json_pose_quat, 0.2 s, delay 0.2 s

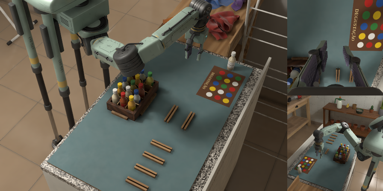R 587 255 164, -1 0 -100, 97 25 -1, 36. Base. Camera 1284 -794 1273, -46 48 -74, 73 69 0
{"arm": {"position": [0.587, 0.255, 0.164], "rotation": [0.003, -0.613, -0.790, 0.004], "gripper": 0.036}, "base": [0.000, 0.000, 0.000]}

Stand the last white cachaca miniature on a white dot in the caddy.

{"arm": {"position": [0.632, 0.346, 0.164], "rotation": [0.001, -0.613, -0.790, -0.001]}}
